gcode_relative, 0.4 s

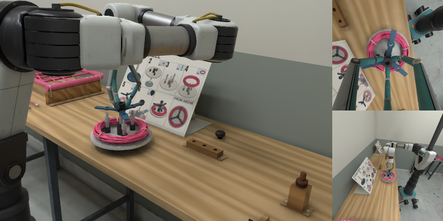R 453 -36 150, 0 0 -100, -48 88 0, 24, tips 0 -19 199, 16 9 200, -16 9 199. Camera -394 -666 522, 83 44 -35, 48 -88 2

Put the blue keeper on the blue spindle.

G91 G1 X0.4 Y0.1 Z-16.1 A0.0 B0.0 C0.0 S8.8
